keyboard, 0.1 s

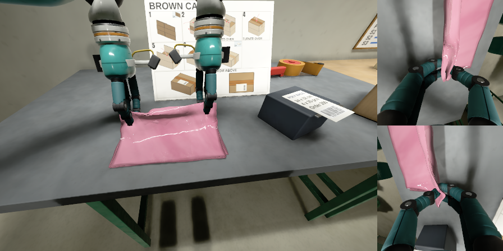R 45 184 289, 3 97 -24, -12 24 96, 0, tips 0 -8 145, 12 4 146, -12 4 146. L -138 190 258, 3 97 -24, 13 -24 -96, 0, tips 0 20 143, 12 5 144, -12 6 144. Base. Head -7 40. Camera 236, 0 65 76, 100 0 0

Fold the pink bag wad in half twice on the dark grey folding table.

R> a1 f5 w8 k1 L> a1 f3 w7 k1
